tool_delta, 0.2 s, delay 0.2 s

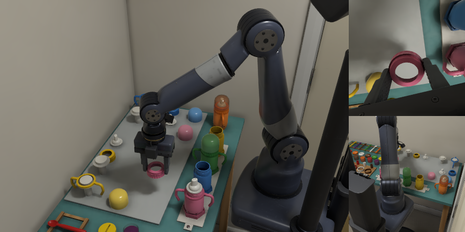R -68 768 809, 0 100 0, 98 0 -21, 56. Base. Camera 883, -1 58 82, 100 1 0

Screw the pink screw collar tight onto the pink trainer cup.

R470580447500500469498 B500500500
